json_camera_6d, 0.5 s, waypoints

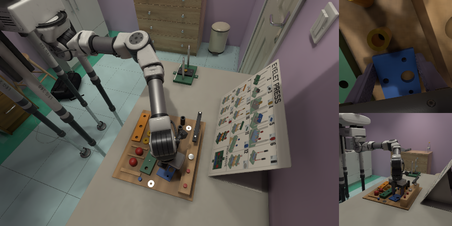R 4 197 621, 10 51 85, 88 36 -31, 60. Base. Camera 639, -5 -59 -81
{"arm": {"position": [0.004, 0.197, 0.621], "rotation": [0.468, -0.781, 0.413, 0.878, 0.360, -0.315], "gripper": 0.060}, "base": [0.000, 0.000, 0.000]}

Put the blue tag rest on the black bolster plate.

{"arm": {"position": [0.003, 0.171, 0.593], "rotation": [0.469, -0.781, 0.413, 0.878, 0.359, -0.317], "gripper": 0.048}, "base": [-0.001, 0.000, 0.000]}
